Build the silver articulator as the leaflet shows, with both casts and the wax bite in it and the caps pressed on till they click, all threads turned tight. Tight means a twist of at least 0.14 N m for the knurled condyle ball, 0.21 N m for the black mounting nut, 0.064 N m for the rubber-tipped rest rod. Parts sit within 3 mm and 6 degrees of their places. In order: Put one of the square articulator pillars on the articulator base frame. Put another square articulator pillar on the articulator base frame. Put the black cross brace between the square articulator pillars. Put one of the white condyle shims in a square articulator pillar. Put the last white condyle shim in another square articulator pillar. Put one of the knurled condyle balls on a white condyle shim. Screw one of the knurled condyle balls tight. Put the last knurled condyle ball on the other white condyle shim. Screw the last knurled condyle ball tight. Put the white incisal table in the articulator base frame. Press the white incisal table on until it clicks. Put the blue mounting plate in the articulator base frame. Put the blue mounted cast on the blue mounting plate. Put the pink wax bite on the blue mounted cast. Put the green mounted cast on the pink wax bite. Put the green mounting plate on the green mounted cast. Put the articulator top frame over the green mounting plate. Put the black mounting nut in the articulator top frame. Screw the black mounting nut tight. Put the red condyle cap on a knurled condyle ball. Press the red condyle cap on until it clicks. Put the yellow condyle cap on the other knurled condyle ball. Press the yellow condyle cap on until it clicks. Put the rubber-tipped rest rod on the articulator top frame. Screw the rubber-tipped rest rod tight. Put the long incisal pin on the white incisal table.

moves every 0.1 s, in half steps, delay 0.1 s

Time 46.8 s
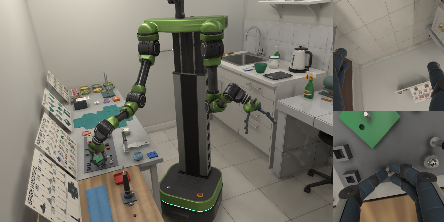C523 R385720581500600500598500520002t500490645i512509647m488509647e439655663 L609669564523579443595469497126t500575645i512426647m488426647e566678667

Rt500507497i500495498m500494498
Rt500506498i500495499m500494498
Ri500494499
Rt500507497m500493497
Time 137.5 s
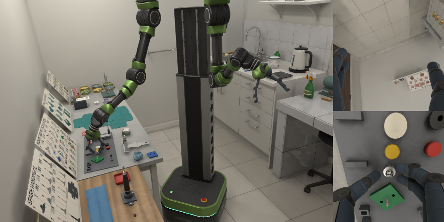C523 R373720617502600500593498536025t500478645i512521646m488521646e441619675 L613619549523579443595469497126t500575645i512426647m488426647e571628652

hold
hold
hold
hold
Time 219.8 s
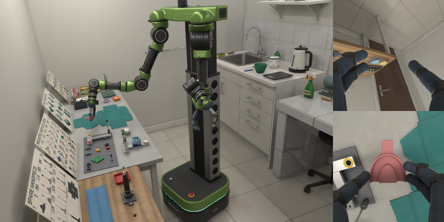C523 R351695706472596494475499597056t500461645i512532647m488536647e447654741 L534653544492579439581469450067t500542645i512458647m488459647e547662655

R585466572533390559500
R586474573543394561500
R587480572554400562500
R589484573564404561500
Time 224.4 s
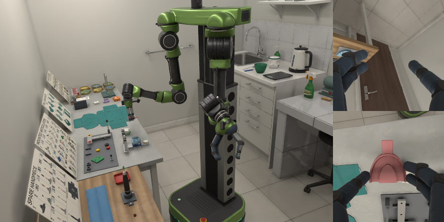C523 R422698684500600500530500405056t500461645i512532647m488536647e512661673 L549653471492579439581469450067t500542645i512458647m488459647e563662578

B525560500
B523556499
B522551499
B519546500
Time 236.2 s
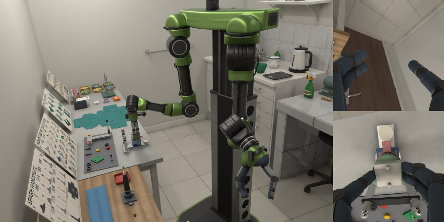C523 R434700635499600499525499403041t500472645i512527646m488532647e523661628 L558653422492579439580469449067t500542645i512458647m488459647e573662533

R501498501
hold
hold
hold
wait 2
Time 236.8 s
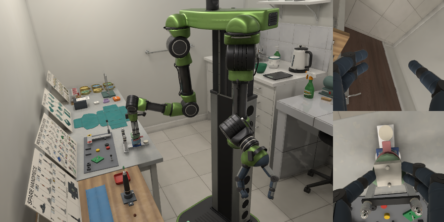C523 R434700635500600499525499403041t500472645i512527647m488532647e523661628 L558653422492579439580469449067t500542645i512458647m488459647e573662533

hold
Rt500514496i500490497m500488497
R503496500t500504499i500498499m500494499
R503494500t500496500i500504500m500500499
R501486501t500494501i500506500m500501500
R501478501t500494501i500506500
R501472501
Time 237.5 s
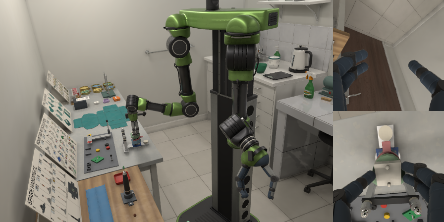C523 R434698635500600499525499403047t500468645i512531646m488532646e522661628 L558653422492579439580469449067t500542645i512458647m488459647e573662533

R501470501t500499500i500501500
R501476501
hold
hold
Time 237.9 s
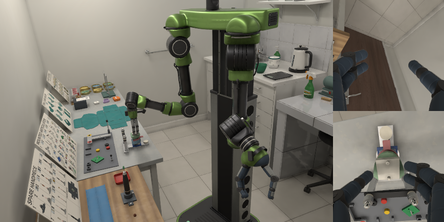C523 R434694635500600499525499403050t500466646i512533646m488533647e521661628 L558653422492579439580469449067t500542645i512458647m488459647e573662533

hold
hold
R485482492500492500500t500502500i500499500m500498500
R464468479500482500500t500508498i500495499m500494499
R432464459500472500500t500503499i500498500m500498499
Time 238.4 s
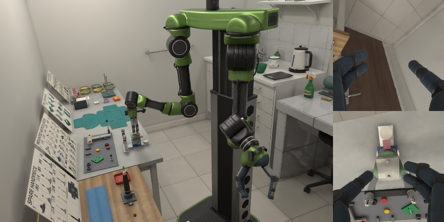C523 R433692634500600499527499404049t500467646i512533646m488532647e519662628 L558653422492579439580469449067t500542645i512458647m488459647e573662533

R408472444500468500500t500509498i500493499m500493499
R383484431500464500500t500498501i500500501m500501501
R370494424500462500500
R363506419499462501500
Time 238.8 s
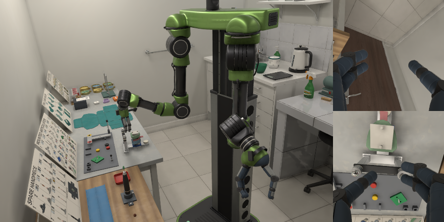C523 R417688625500600500545499411039t500472645i512529646m488528646e501661625 L558653422492579439580469449067t500542645i512458647m488459647e573662533

R363518419499462501500m500502500
R366536419499462501500
R372552422499462501500
R387572433499464501500
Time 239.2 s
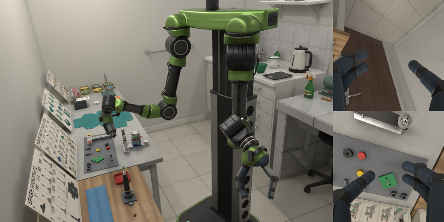C523 R393692611501600500564499423044t500469646i512530647m488530647e483657619 L558653422492579439580469449067t500542645i512458647m488459647e573662533

R406588445500468503500
R438594462500474503500
R467586479498482504500
R488558492
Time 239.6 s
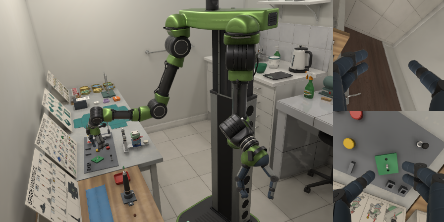C523 R378706601502600500577499436044t500469646i512530647m488530647e473653615 L558653422492579439580469449067t500542645i512458647m488459647e573662533

hold
R501510501499500501500
hold
R501500501
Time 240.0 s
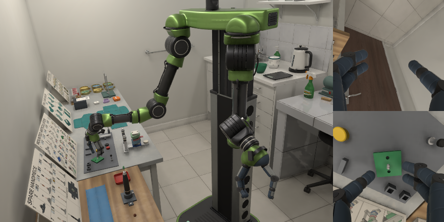C523 R377712601501600500578499438044t500469646i512530647m488530647e473653615 L558653422492579439580469449067t500542645i512458647m488459647e573662533

hold
R501502501
R503510500
R503522500
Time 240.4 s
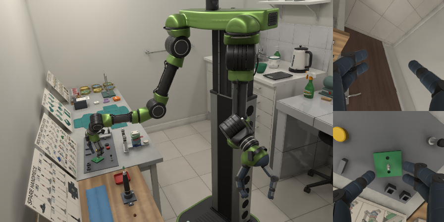C523 R377713601501600499578499438044t500469646i512530647m488530647e473653615 L558653422492579439580469449067t500542645i512458647m488459647e573662533

R503536500
R501538501
R501530501
R501518501
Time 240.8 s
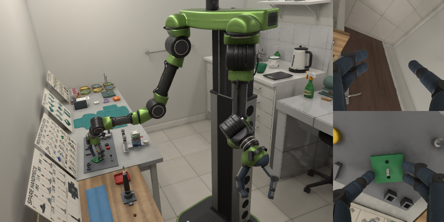C523 R377718601501600499578499438044t500469646i512530647m488530647e473653615 L558653422492579439580469449067t500542645i512458647m488459647e573662533

hold
hold
hold
Rt500505500i500495500m500495500
hold
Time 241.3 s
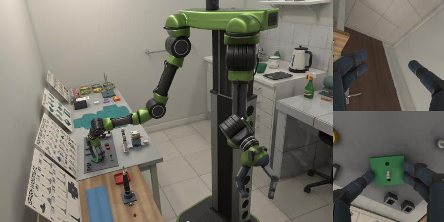C523 R377719601501600499578499438044t500469646i512530647m488530647e473653615 L558653422492579439580469449067t500542645i512458647m488459647e573662533

Rt500505500i500495500m500495500
Rt500505500i500494500m500495500
Rt500505500i500499500m500499500
Rt500505499i500495499m500496499
Rt500511496i500491497m500492497
Rt500515494i500487496m500487496
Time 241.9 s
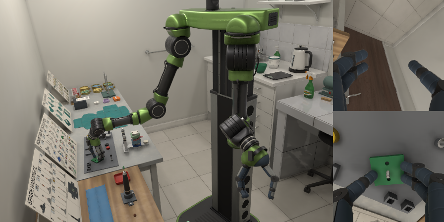C523 R377719601501600499578499438037t500473645i512528647m488528647e473653615 L558653422492579439580469449067t500542645i512458647m488459647e573662533

Rt500515495
R501500501
Rm500488497
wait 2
R504472502500502500500
R507444505500506500500
R521408514500512500500
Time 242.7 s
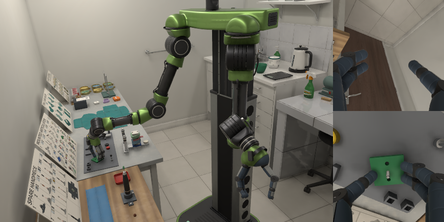C523 R377716601501600499577499437037t500473645i512527647m488527647e473653615 L558653422492579439580469449067t500542645i512458647m488459647e573662533

R540390526500518500500
R568384541500526500500
R592390556500532500500
R612404569500536500500
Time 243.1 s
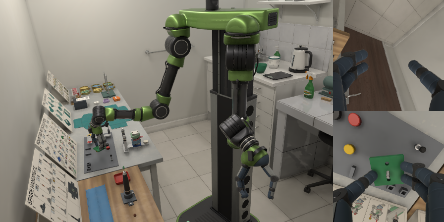C523 R387697607500600499568499427037t500473645i512527647m488527647e481656618 L558653422492579439580469449067t500542645i512458647m488459647e573662533

R623420578501538499500
R631438584500540497500
R636452587500542497500
R636468587500542497500
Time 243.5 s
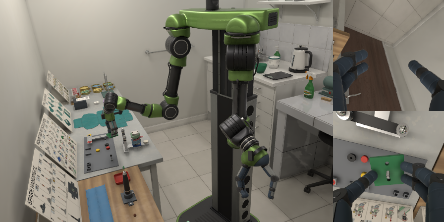C523 R408686620499600499550499413037t500473645i512527647m488527647e496661623 L558653422492579439580469449067t500542645i512458647m488459647e573662533

R628482581500542497500
R606500565501540499500
R580516549501534499500
R547518530501522499500
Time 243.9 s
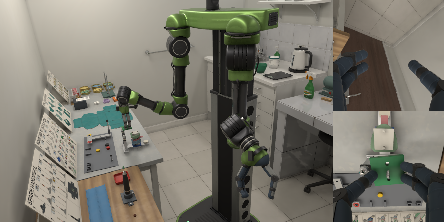C523 R426684632499600499529499404037t500473645i512527647m488527647e511662627 L558653422492579439580469449067t500542645i512458647m488459647e573662533

hold
hold
hold
hold
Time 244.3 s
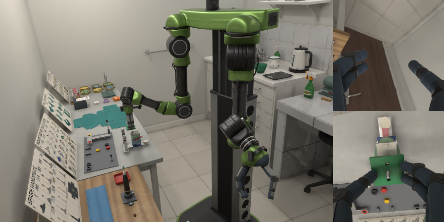C523 R429686633500600499525499403037t500473645i512527647m488527647e513662627 L558653422492579439580469449067t500542645i512458647m488459647e573662533

hold
R504500502
R507504502
R510508502
R511510503500502500500
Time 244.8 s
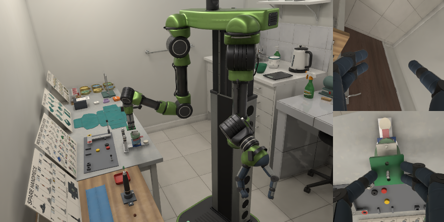C523 R429687634500600499525499403037t500473645i512527647m488527647e514662627 L558653422492579439580469449067t500542645i512458647m488459647e573662533

R511510503
R511510503
R511510503
R511510503
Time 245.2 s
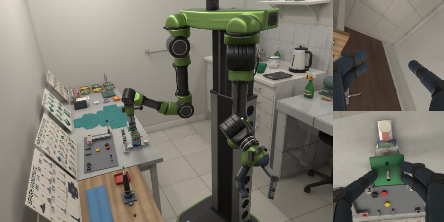C523 R431688634500600499524499403037t500473645i512527647m488527647e516662627 L558653422492579439580469449067t500542645i512458647m488459647e573662533

R513510505
R513508505
R511508503501502499500
R511508503
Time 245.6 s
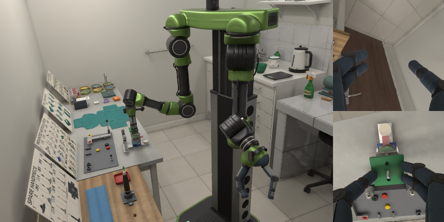C523 R433690634500600499523500403037t500473645i512527647m488527647e518662628 L558653422492579439580469449067t500542645i512458647m488459647e573662533

R511510503
R508510503
R506510503
R503510503
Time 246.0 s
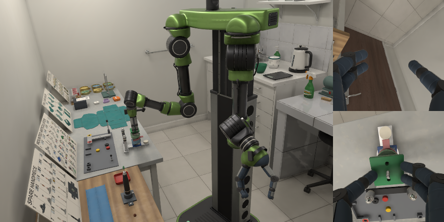C523 R434692635500600500523500403037t500473645i512527647m488527647e520662628 L558653422492579439580469449067t500542645i512458647m488459647e573662533

R501510501
R501510501
R501510501
R501510501
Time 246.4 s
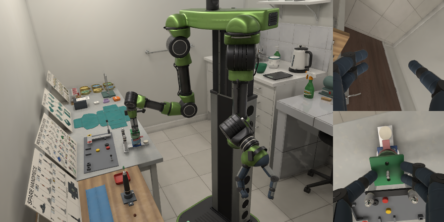C523 R434694635500600500523500403037t500473645i512527647m488527647e520661628 L558653422492579439580469449067t500542645i512458647m488459647e573662533

R501510501
hold
R501498501
hold
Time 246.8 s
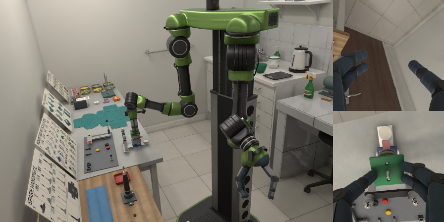C523 R434695635500600500523500403037t500473645i512527647m488527647e521661628 L558653422492579439580469449067t500542645i512458647m488459647e573662533

hold
hold
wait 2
Rt500514496i500488497
R501498501t500509498i500493498m500493498
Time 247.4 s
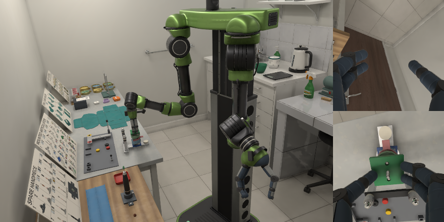C523 R434694635500600500523500403037t500473645i512527647m488527647e520661628 L558653422492579439580469449067t500542645i512458647m488459647e573662533

R501496501t500500499i500499499m500499499
R501494501t500495500i500503500m500503500
R501488501i500504500m500504500
R503482500t500495500
R503474500t500498500i500502500m500502500
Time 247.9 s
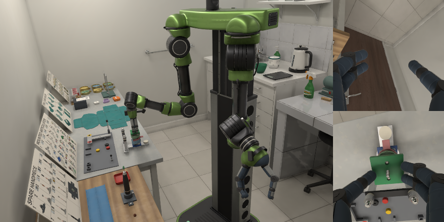C523 R434693635500600500523500403044t500469645i512530647m488530647e520661628 L558653422492579439580469449067t500542645i512458647m488459647e573662533

R503472500
R501478501
hold
hold
